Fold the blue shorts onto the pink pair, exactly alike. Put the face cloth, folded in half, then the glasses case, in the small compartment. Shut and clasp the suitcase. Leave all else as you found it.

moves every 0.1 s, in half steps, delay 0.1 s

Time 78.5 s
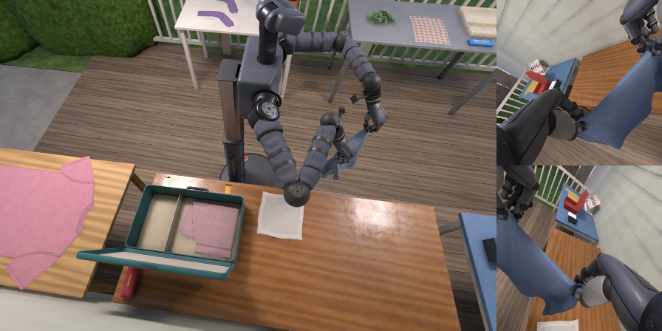C562 R598740386503600498586497449000t519533625i521551626m502547625r488547622l472549610e536709330 L635740422501600498449503586000t515464625i522449626m506449627r487452622l472451609e608700524

B497500465
R496498497 L496498497 B497500459
L500500498500502500500 B497500453
B497500447
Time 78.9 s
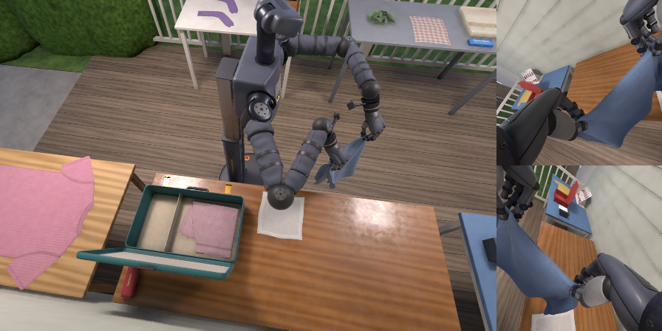C562 R588740376503600498580497440000t519533625i521551626m502547625r488547622l472549610e521709327 L627740409501600497458503591000t515464625i522449626m506449627r487452622l472451609e613700512

R498500500 L500498500 B496500442
B496500437
R494498499500502500500 B496500433
B496500429
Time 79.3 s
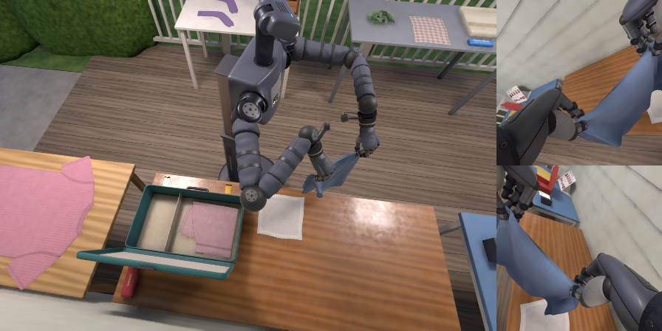C562 R570740363502600498569497428001t518533625i521551626m502547625r488547622l472549610e495709326 L615740388500600497475503597000t515464625i522449626m506449627r487452622l472451609e618700492

B495500425
B495500422
L498498502 B494500420
B494500418
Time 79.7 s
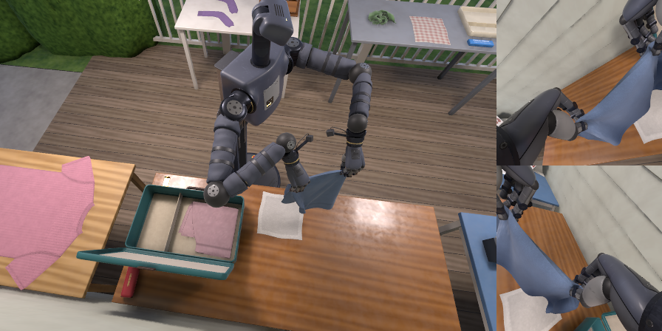C562 R543740350502600497550497414001t518533625i521551626m502547625r488547622l472549610e463709331 L593740365500600497497503600000t515464625i522449626m506449627r487452622l472451609e619700466

B494500415
B495500414
B495500414
B494500415
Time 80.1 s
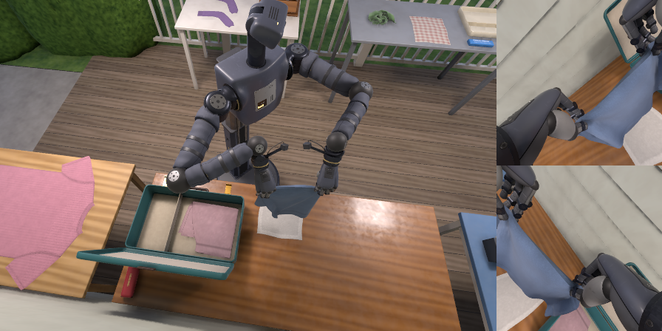C562 R511740344501600497527497404001t517533625i521551626m502547625r488547622l472549610e428709345 L562740346499600497522503598000t515464625i522449626m506449627r487452622l472451609e613700437

B494500415
B494500416
B495500418
B495500421
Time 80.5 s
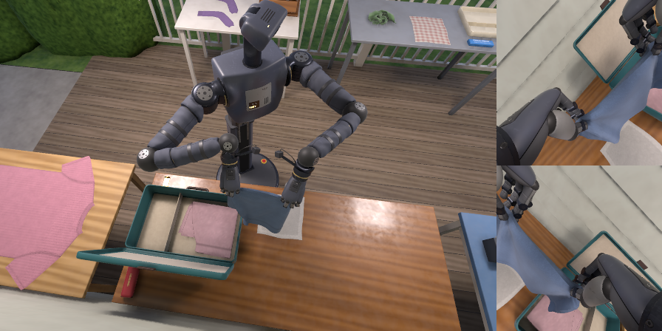C562 R478740346500600497502497400001t516534625i521551626m502547625r488547622l472549610e398709368 L528740334498600498546503589000t516464625i522449626m506449627r487452622l472451609e600700410

B495500424
B495500427
B495500431
B495500436
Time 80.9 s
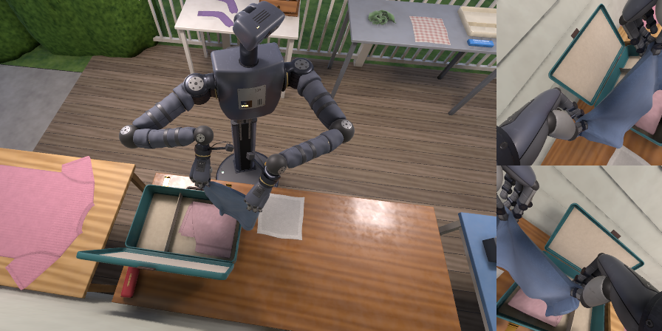C562 R449740354500600497479497402000t516534625i521551626m502547625r488547622l472549610e376709394 L495740332498600498565503576000t516464625i522449626m506449627r487452622l472451609e583700389

B496500441
L504498501 B497500446
B497500452
B497500458
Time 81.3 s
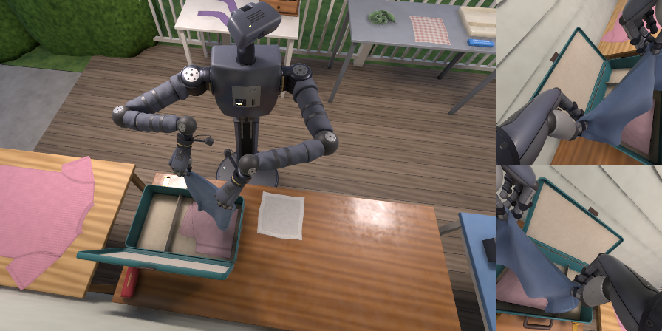C562 R428740366499600497462497408000t516535625i521551626m502547625r488547622l472549610e364709418 L469740336498600499578503563000t516464625i522449626m506449627r487452622l472451609e566700376

R504498501 B497500464
B498500470
L504498501 B498500477
B499500484
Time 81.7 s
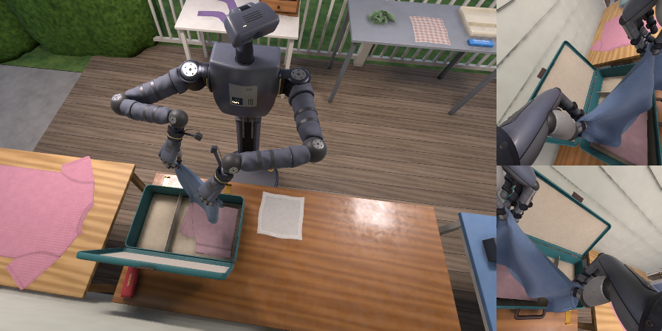C562 R417740375499600497452497413000t516535625i521551626m502547625r488547622l472549610e359709434 L454740340498600499584503554000t516464625i522449626m506449627r487452622l472451609e555700369

R502500498500498500500 L504500499 B499500491
hold
hold
L502498500
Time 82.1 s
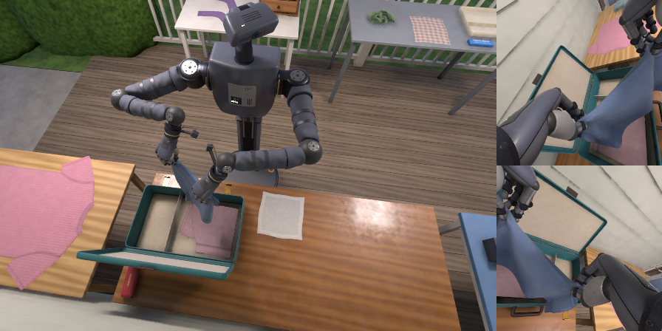C562 R414740378499600497449497414000t516535625i521551626m502547625r488547622l472549610e357709439 L450740342498600499586503551000t516464625i522449626m506449627r487452622l472451609e552700368

hold
hold
hold
hold
